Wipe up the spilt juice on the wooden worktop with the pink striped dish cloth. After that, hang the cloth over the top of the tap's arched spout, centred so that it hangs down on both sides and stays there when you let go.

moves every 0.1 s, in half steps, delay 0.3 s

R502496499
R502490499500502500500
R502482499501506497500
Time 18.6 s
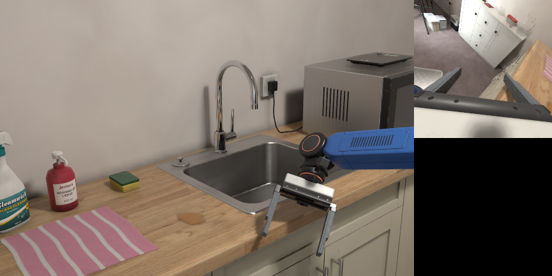C517 R546649507461557428408472528128

R500464500502512495500
R498444501501520490500
R491430500502526487500
R480426502502532487494
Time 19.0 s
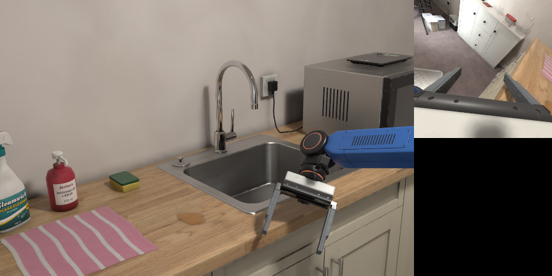C517 R546647507460558429408473530128

R459434505502532487500
R437448506500530488494
R413466508500528488500
R396478507501526490493
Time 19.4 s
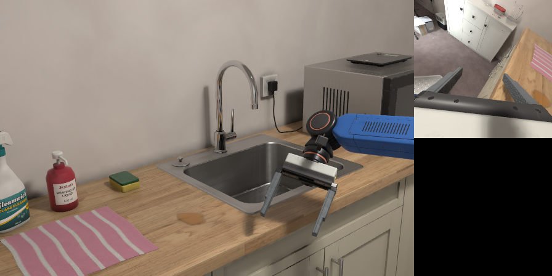C517 R543634508452563439414481547122

R388484508502524492500
R385488507502524492494
R385486507502526492500
R385486507501526490494
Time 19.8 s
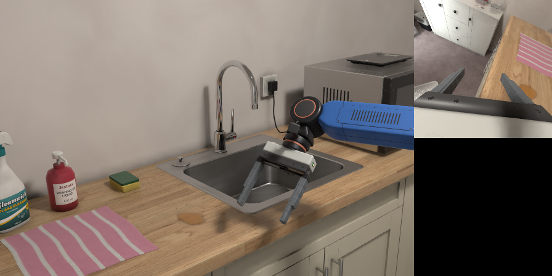C517 R524628509448568449423488562109

R385486507500526491500
R386488509501524493494
R388488508502524492500
R387488506502524492493
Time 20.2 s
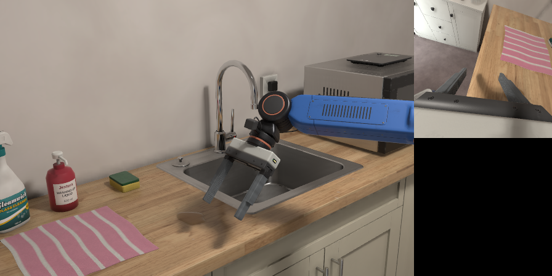C517 R501626511446573459434493575097

R385488507502526492500
R386486509502526492494
R388486508501524490500
R388486505501524490496
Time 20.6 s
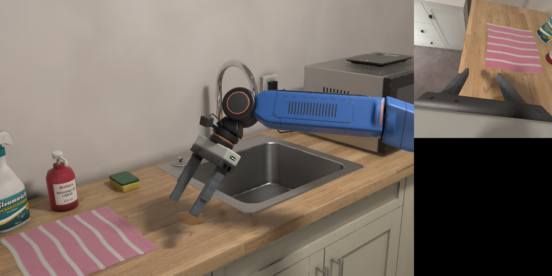C517 R477624512445578469447497585084

R396488506501524493500
R409488505502520495500
R431490504502516495500
R453492501501510497500
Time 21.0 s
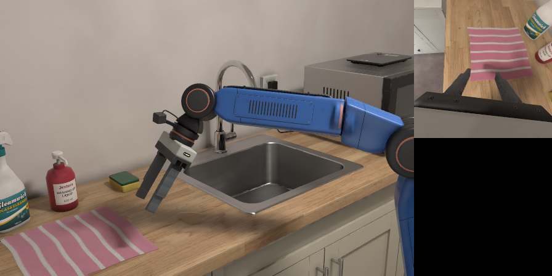C517 R457622514447582478461499592074

R475492500500506500500
R490494499501502502497
hold
R503496498500500500497
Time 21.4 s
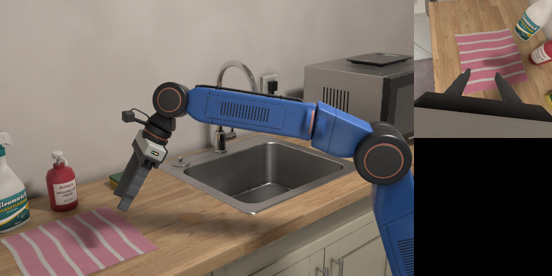C517 R441621515449585485472500596074

R503496498500500500497
hold
hold
hold
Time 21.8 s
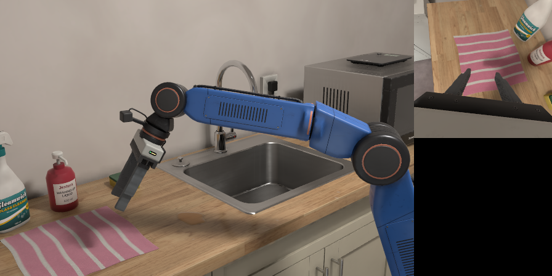C517 R440620515449585485473500596071

hold
hold
hold
R503492498
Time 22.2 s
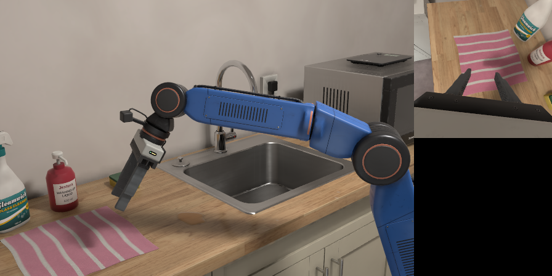C517 R440620515449585485473500596071

hold
hold
hold
R503508496
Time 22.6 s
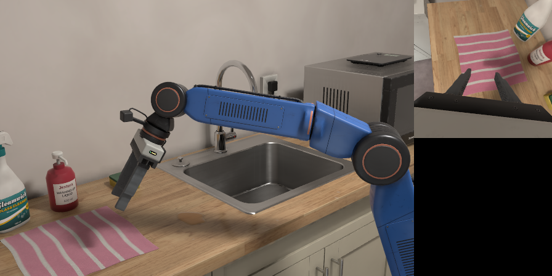C517 R440620515449585485473500596071

R506520494
R508542493
R509558492
R511572491
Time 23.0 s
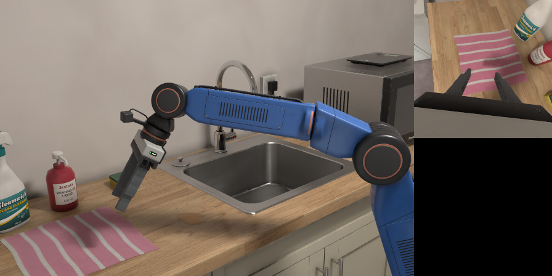C517 R440622515449585485472500596071

R513570490
R509560492
R506550494
R505538497
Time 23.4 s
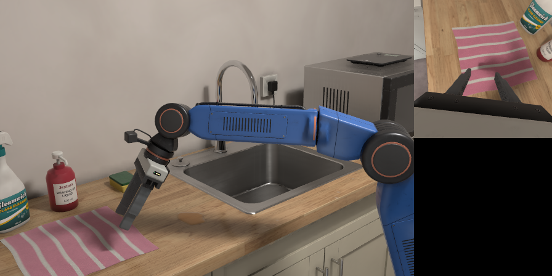C517 R442635514448584485473500596071

R503526498
R502516499
R501510497
hold
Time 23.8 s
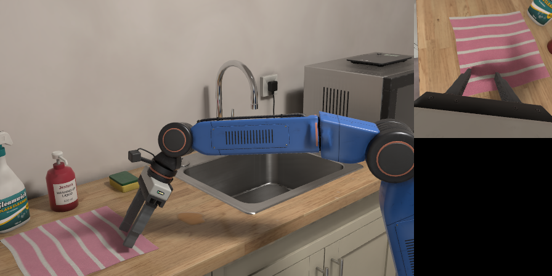C517 R443645513448584485473500596071

hold
R502502499500500500490
R502502499500500500490
R502502499502500499490
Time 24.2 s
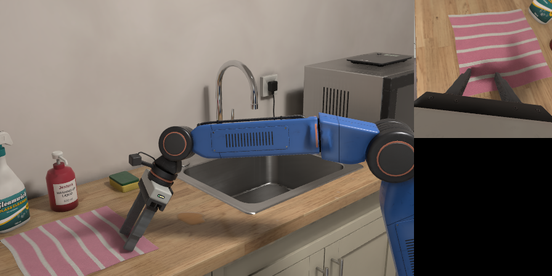C517 R443647513448584485473500596071

R501502497502500499490
R501502497502500499490
R502502499500500500490
R502502499500500500490
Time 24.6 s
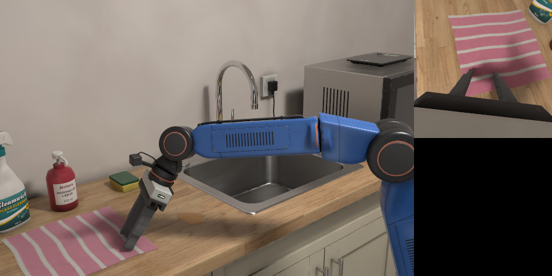C517 R443647513448584485473500596061

R500502500502500499490
R500502500502500499490
R502502499502500499490
hold
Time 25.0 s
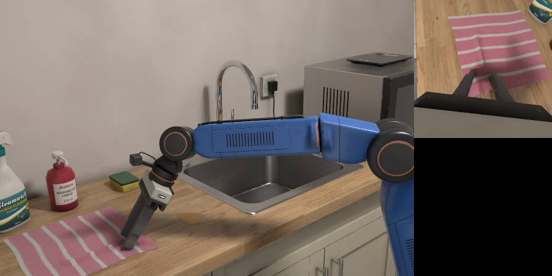C517 R443647513448584485473500596051

R499502498500500500490
R499502498500500500490
R500502500502500499490
hold
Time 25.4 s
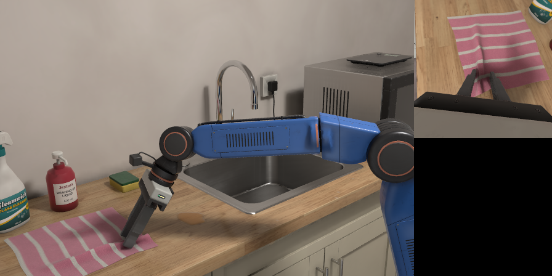C517 R443647513448584485473500596041

hold
R501502497500500500490
R501502497500500500490
R502502499502500499490
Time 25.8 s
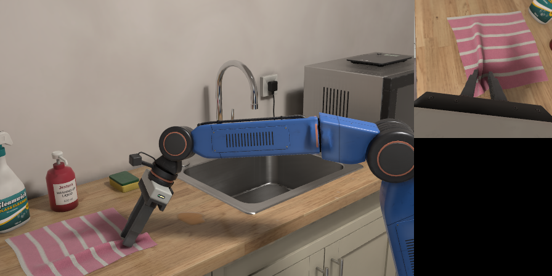C517 R443647513448584485473500596031

hold
R499502498500500500490
R499502498500500500490
R500502500500500500493
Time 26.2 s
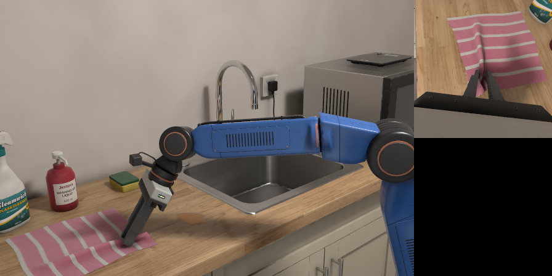C517 R443647513448584486473500596021

R502502499502500499494
hold
hold
R501502497499500498500
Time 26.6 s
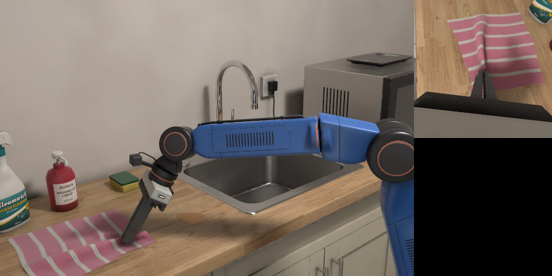C517 R443647513448584485473500596003

hold
hold
hold
hold
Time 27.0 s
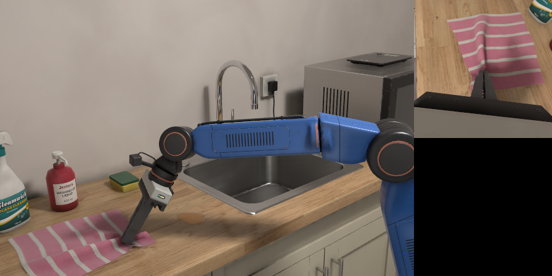C517 R443647513448584485473500596003

hold
hold
hold
hold
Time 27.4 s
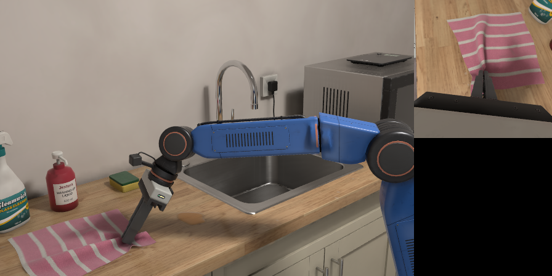C517 R443647513448584485473500596003

hold
hold
hold
hold
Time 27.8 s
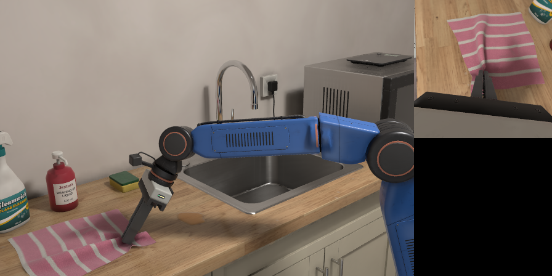C517 R443647513448584485473500596003

hold
hold
hold
hold
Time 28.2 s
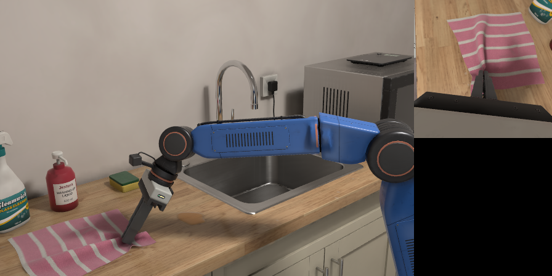C517 R443647513448584485473500596003

hold
hold
hold
hold
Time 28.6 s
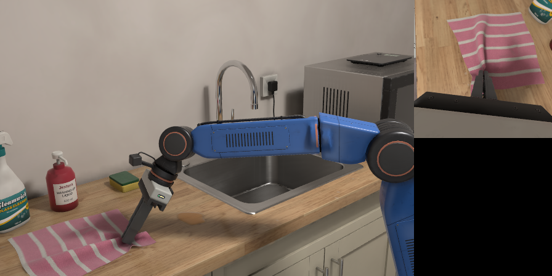C517 R443647513448584485473500596003

hold
hold
hold
hold
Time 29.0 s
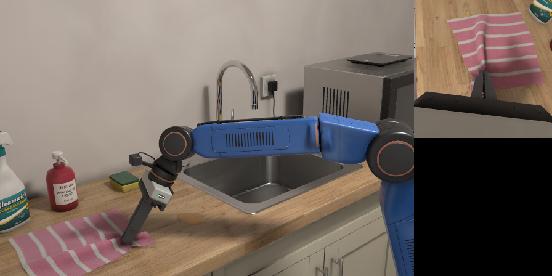C517 R443647513448584485473500596003

hold
R513502502500502500500
R527502508501506497500
R551502517501510497500
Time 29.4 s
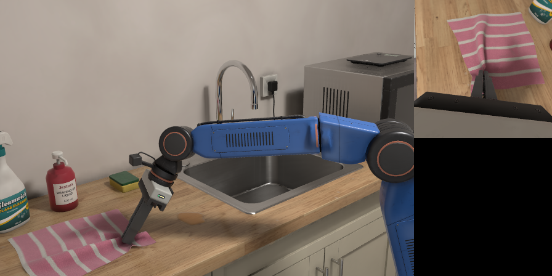C517 R443647513448584485473500596003

R569500525501514497500
R584500531500518496500
R588500531502518495500
R591500532502518495500
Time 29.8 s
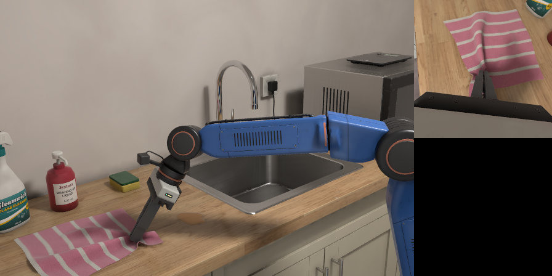C517 R450647515448585488477500597003

R591500532502518495500
R587500532502516495500
R580500533502514495500
R570500532
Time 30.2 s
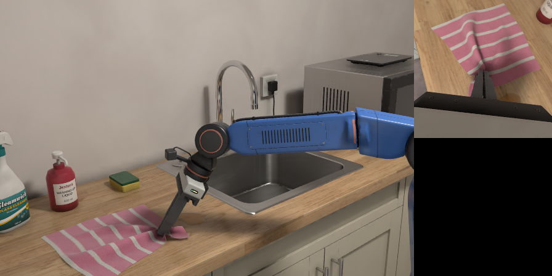C517 R465647521448585494488500599003

R560500530501506497500
R554500532
R552500531
R548500533
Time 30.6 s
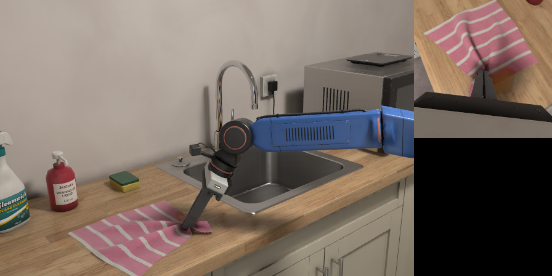C517 R481647528450586498497500600003

R543500536
R532500541
R521500546
R506500552
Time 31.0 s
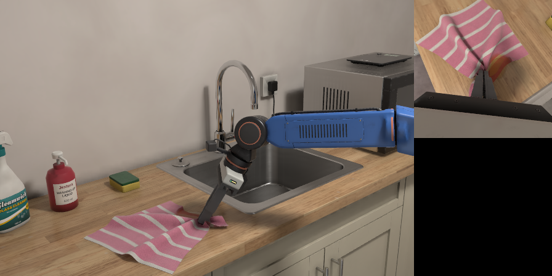C517 R492647536450586499498500600003

R494500551
R479500548
R471500542
R469500526
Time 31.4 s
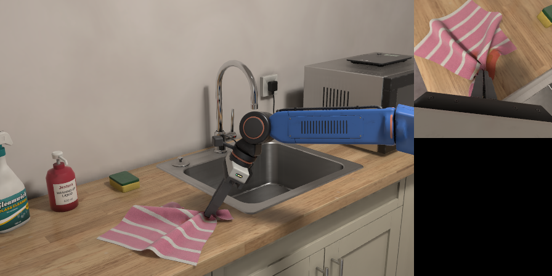C517 R495647545450587499498500600003

R477500508
R492500486
R509500467
R527500458
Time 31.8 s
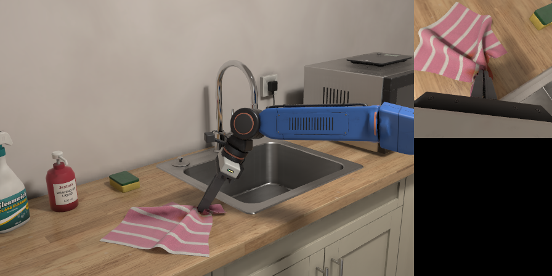C517 R491647552451587499498500600003

R538500461
R543500474
R540500489
R526500510
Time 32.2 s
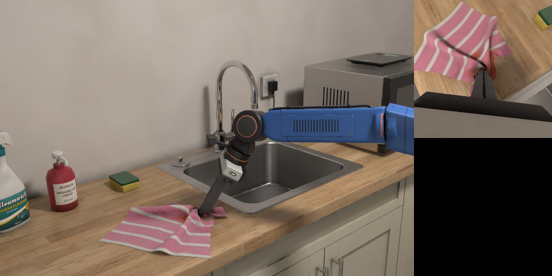C517 R493647547450587500499499600003

R510500531
R495500544
R483500548
R480500539
